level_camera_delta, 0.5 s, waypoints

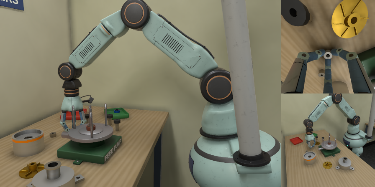R -285 342 881, 0 100 0, 26 0 -97, 18, tips 0 -17 146, 15 8 146, -14 8 146. Base. Camera 356, 0 20 98, 100 0 0

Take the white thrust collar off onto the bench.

R500500500500500500508t500495500i504502500m497502500 B500500500
